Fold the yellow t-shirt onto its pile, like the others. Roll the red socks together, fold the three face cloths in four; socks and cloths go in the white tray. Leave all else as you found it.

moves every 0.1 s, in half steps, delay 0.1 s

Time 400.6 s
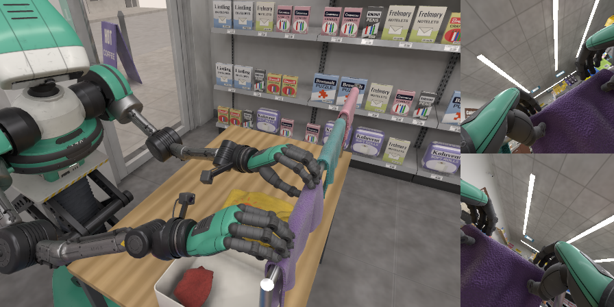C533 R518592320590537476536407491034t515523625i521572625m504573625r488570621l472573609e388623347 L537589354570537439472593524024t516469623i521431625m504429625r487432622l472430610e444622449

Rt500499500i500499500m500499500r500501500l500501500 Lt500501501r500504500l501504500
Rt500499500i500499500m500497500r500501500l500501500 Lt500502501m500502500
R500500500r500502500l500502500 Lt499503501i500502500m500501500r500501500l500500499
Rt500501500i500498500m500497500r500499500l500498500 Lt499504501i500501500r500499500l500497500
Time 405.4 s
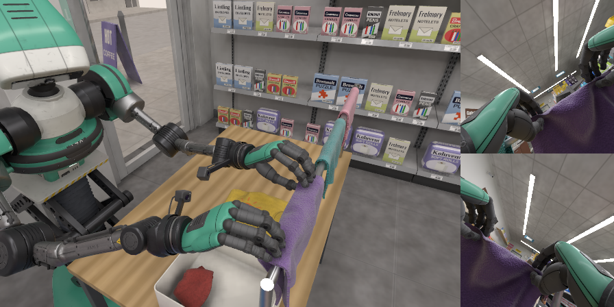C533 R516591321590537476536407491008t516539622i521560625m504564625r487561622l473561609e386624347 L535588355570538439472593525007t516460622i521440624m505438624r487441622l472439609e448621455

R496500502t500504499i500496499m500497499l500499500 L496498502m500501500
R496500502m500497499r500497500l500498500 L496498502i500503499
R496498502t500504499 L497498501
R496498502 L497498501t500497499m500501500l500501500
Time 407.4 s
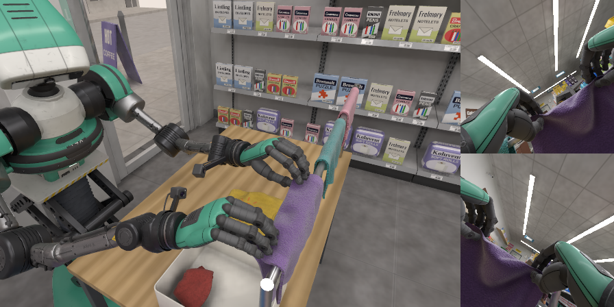C533 R514590322590538476536407491004t516541623i521559625m504560625r487555622l473557609e384626346 L532587356570538439472593525005t516460622i521441624m505438624r487442622l472440609e448622458

hold
R497498501l499499500 L497498501
R496498502 L496498502
R492496505 L491498506
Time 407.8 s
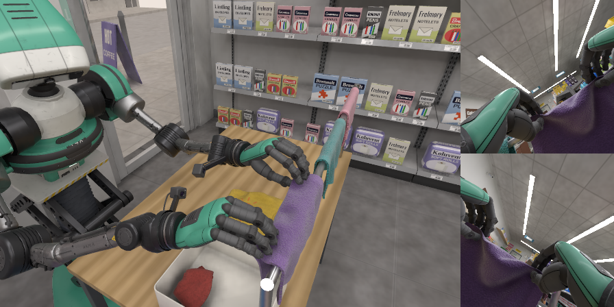C533 R513590322590537476536407491004t516541623i521559625m504560626r487555622l473556609e384626346 L532587356570538439472593525005t516460622i521441624m505438624r487442622l472440609e448622458

R488496507501500503500 L488496507502500501500
R485494509r500499500 L485494509
R481494511 L481492511502500501500
R479492515501500503500 L477494514501500503500
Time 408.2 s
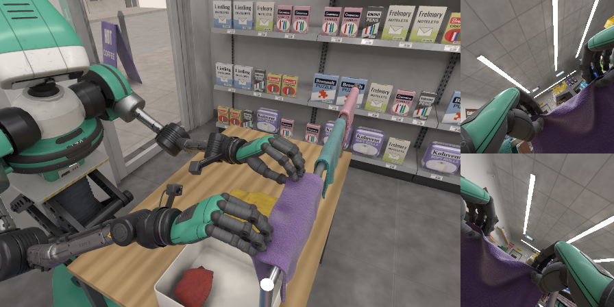C533 R511589324589539476537408490004t516541623i521559625m504560626r487554622l472556609e383626346 L530586358570538439471592525005t516460622i521441624m505438624r487442622l472440609e449623460

R477492514 L475492513502500504500
R474492514501500503500 L472492513
R471492515501500503500 L471492515503500502500
R471492519502500504500i499494498 L470494517503502502500
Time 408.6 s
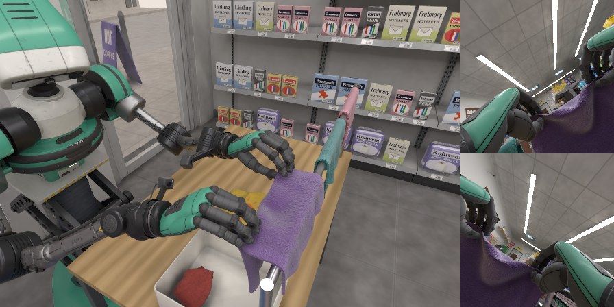C533 R506588326588540476539408490004t516541623i521559625m504560626r487554622l472556609e379628344 L525585360569540440469591526005t516460622i521441624m505438624r487442622l472440609e450625464

R469492518501500506500 L471492519502500504500
R469492518e478504486 L469492518502500504500
R469492518501500506500e478502486 L468492517502500504500
R469494518e480504490 L468494517503500502500m500501500
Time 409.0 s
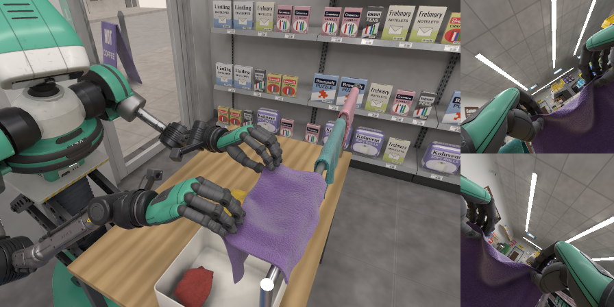C533 R500587330587543476542410489004t516541623i521559625m504560626r487554622l472556609e375630343 L519584364568543441467590528005t516460622i521441624m505439624r487442622l472440609e450627468

R471494519502500504500 L469496518503500502500e506502523
R472498518501500506500 L472496518504500505500
R474498519 L474496519504500505500
R474498519501500506500 L472498518504500505500
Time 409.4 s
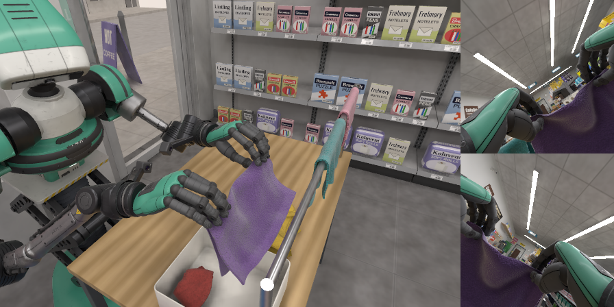C533 R494586334586546477545411488004t516540623i521559625m504560626r487554622l472556609e372631341 L513583368567546442465589530005t516460622i521441624m505439624r487442622l472440609e451628473

R473502520501500506500 L471502519504500505500t500496499i500503499
R472508525502500508500 L470506524504500505500
R472514529502500508500 L470512528506500506500
R469516533502500508500 L469516533506500506500m500501500
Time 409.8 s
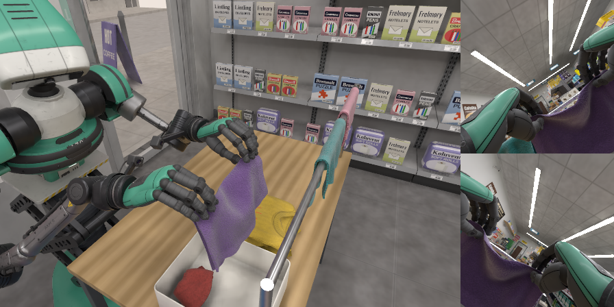C533 R489587338583550477549414487004t516540623i521559625m504559626r487554622l472556609e368633340 L507584372565550443462587533005t516460622i521441624m505439624r487442622l472440609e451629476

R468520534502500508500 L470520535506500506500r500501500l500501500
R469522537503500509500 L469522537507500507500
R471524538502500511500 L469524537506500509500
R472526536502498511500 L472524536506500509500e497506538
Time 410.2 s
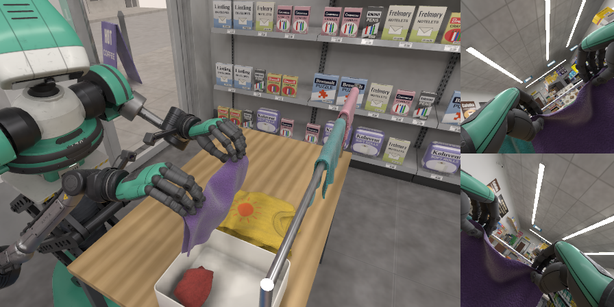C533 R482592345580555478553417485004t516540623i521559625m504559625r487554622l472556609e365636341 L500589379563555446458583537005t516460622i521441624m505439625r487443622l472441609e450632483

R473526535503498509500 L474526536506500509500
R476524534503500509500 L476522534507500507500
R479522532502500508500 L478522531506500506500
R482520529500500507500 L481518526506500506500i500503500
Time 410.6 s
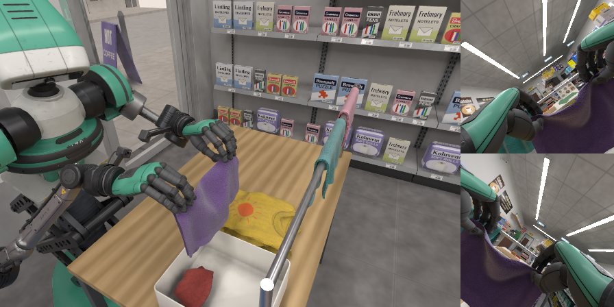C533 R477597352577561480559421484004t516540623i521559625m504559625r487554622l472556609e362638342 L495594386560561448454579540005t516460622i521441624m505439625r487443622l472441609e448634490

R483518522501500506500 L484518521
R487512516501500506500 L487512516502500504500t500495499m500501500
R493508510 L492508512502500504500i500504499m500502500
R497502505 Lr500501500l500501500
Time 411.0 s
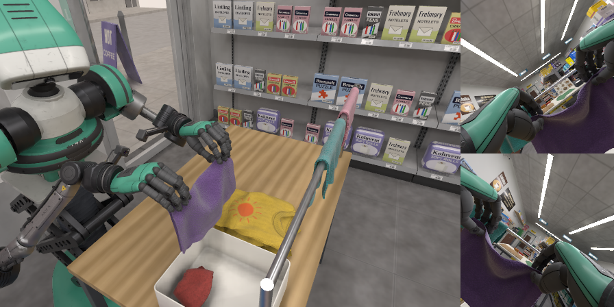C533 R474600356574564480562423484004t516540623i521559625m504559625r487554622l472556609e361640344 L492598390558564449452577542005t516460622i521442625m505439625r487443622l472441609e447635495

L499500502t500494498m500502499
Li499505499m500503499r500502500l500502500
hold
hold
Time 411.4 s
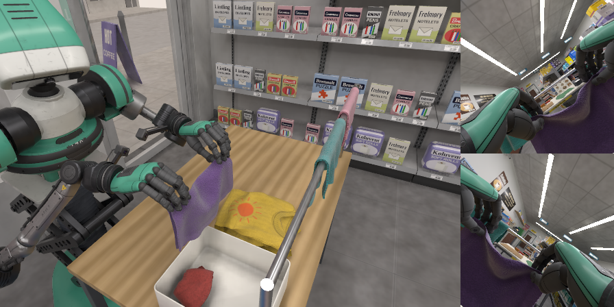C533 R474601357574564480562423484004t516540623i521559625m504559625r487554622l472556609e360640344 L492598391557565450451576542004t516460623i521442625m505440625r487444622l472443609e447635495

R500500500 Lt501493498
Lr500501500
hold
Li500505498
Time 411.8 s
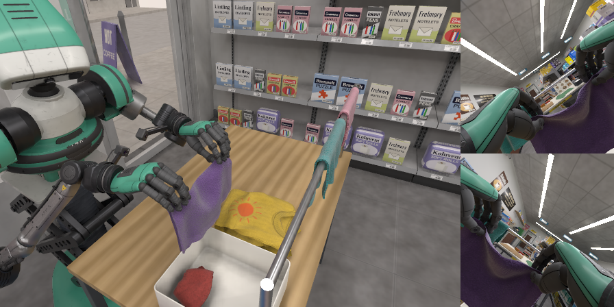C533 R474601357574564480562423484004t516540623i521559625m504559625r487554622l472556609e360640344 L492598391557565450451576542004t515460623i521442625m504441625r487445622l472443609e447635495

hold
hold
Lm500503499
hold
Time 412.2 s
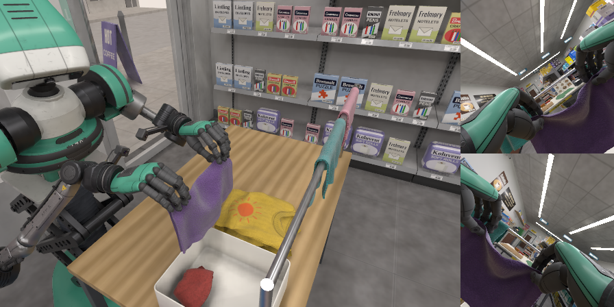C533 R474601357574564480562423484004t516540623i521559625m504559625r487554622l472556609e360640344 L492598391557565450451576542004t516460623i521442625m504441625r487445622l472443609e447635495

hold
hold
hold
hold
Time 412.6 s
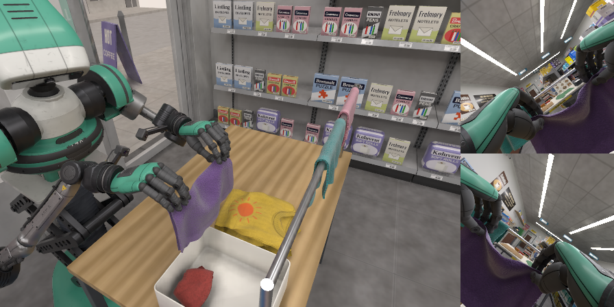C533 R474601357574564480562423484004t516540623i521559625m504559625r487554622l472556609e360640344 L492598391557565450451576542004t516460623i521442625m504441625r487445622l472443609e447635495

hold
hold
hold
hold
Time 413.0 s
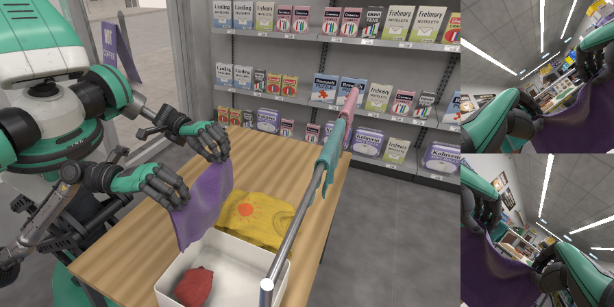C533 R474601357574564480562423484004t516540623i521559625m504559625r487554622l472556609e360640344 L492598391557565450451576542004t516460623i521442625m504441625r487445622l472443609e447635495

hold
hold
hold
hold
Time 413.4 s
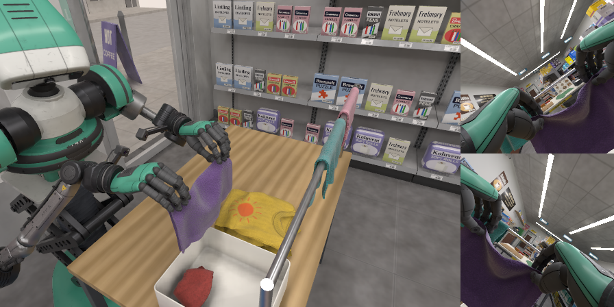C533 R474601357574564480562423484004t516540623i521559625m504559625r487554622l472556609e360640344 L492598391557565450451576542004t516460623i521442625m504441625r487445622l472443609e447635495

hold
hold
hold
B499501500
B498507500
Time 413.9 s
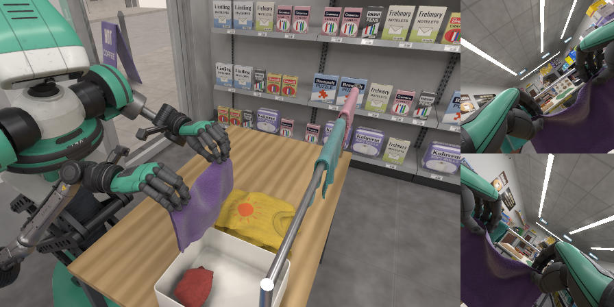C533 R474601357574564480562423484004t516540623i521559625m504559625r487554622l472556609e360640344 L492598391557565450451576542004t516460623i521442625m504441625r487445622l472443609e447635495

B497517500
B495530500
L503500509 B493542501
B491550501
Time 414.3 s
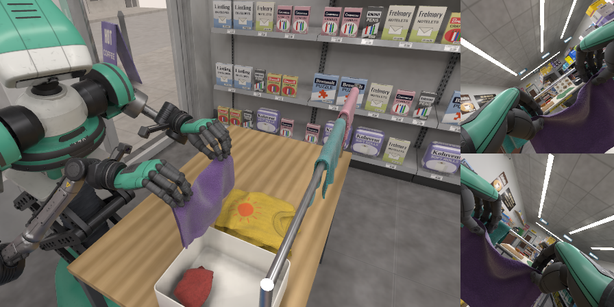C533 R475601362574564481562423483004t516540623i521559625m504559625r487554622l472556609e362640350 L493598396558565450451576542004t516460623i521442625m504441625r487445622l472444609e449635501

B490554501
B490554500
B491551500
B493543500
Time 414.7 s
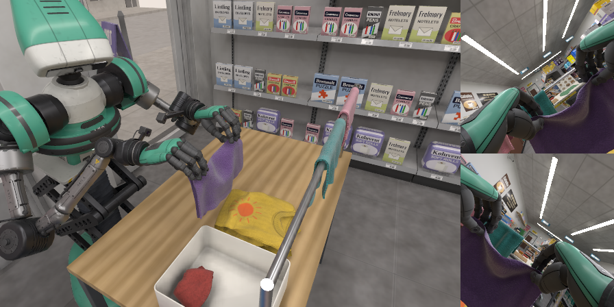C533 R482601384574564480562423484004t516540623i521559625m504559625r487554622l472556609e369640370 L500598418558565450451576542004t516460623i521442625m504441625r487445622l472444609e455635522

B494534501
B496522501
hold
L496498495501500498500
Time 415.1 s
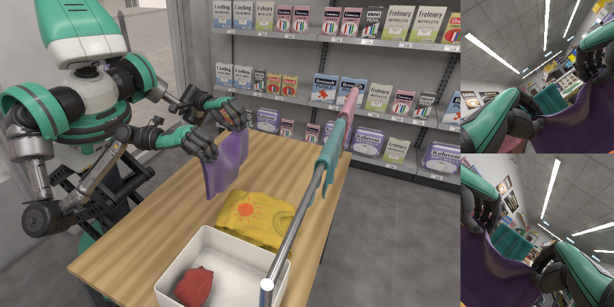C533 R487601399574564480562423484004t516540623i521559625m504559625r487554622l472556609e374640385 L505598433558564450451576542004t516460623i521442625m504441625r487445622l472444609e460635536

hold
hold
hold
hold
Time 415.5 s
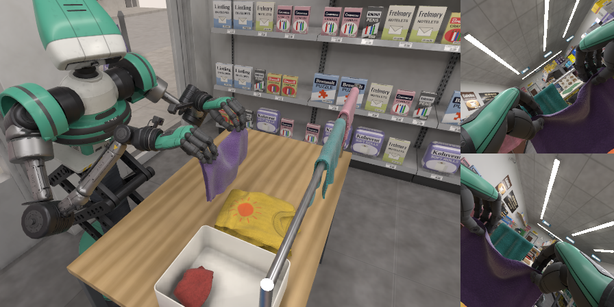C533 R487601397574564481562423484004t516540623i521559625m504559625r487554622l472556609e374640384 L505598431558564450451576542004t516460623i521442625m504441625r487445622l472444609e460635537

hold
hold
hold
L500500500
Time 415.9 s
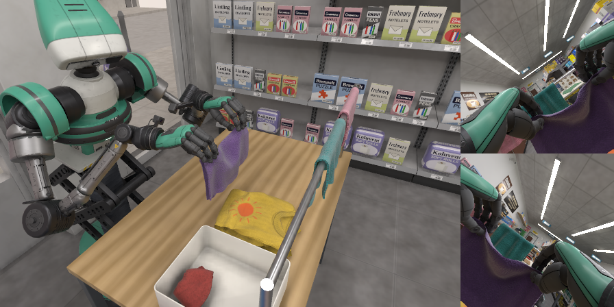C533 R487601398574564481562423484004t516540623i521559625m504559625r487554622l472556609e374640385 L505598432558564450451577542004t516460623i521442625m504441625r487445622l472444609e460635537

hold
hold
hold
hold
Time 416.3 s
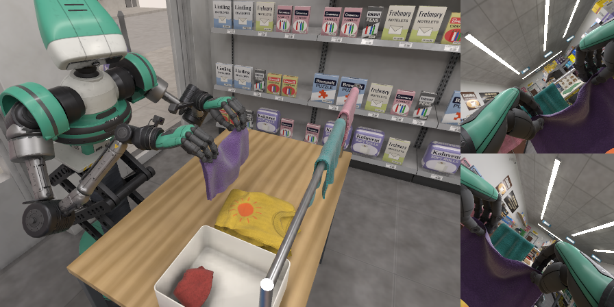C533 R487601398574564481562423484004t516540623i521559625m504559625r487554622l472556609e374640385 L505598432558564450451577542004t516460623i521442625m504441625r487445622l472444609e460635537

L499498502
hold
hold
hold
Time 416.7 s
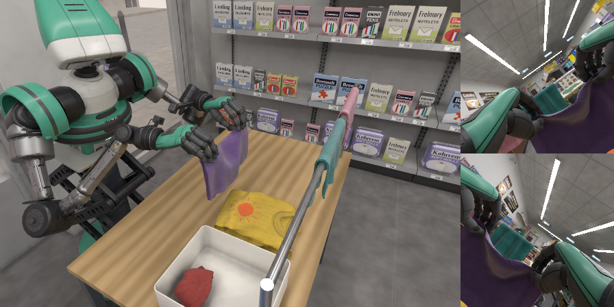C533 R487601398574564481562423484004t516540623i521559625m504559625r487554622l472556609e374640385 L505598432558564450451577542004t516460623i521442625m504441625r487445622l472444609e460635537

hold
hold
hold
hold
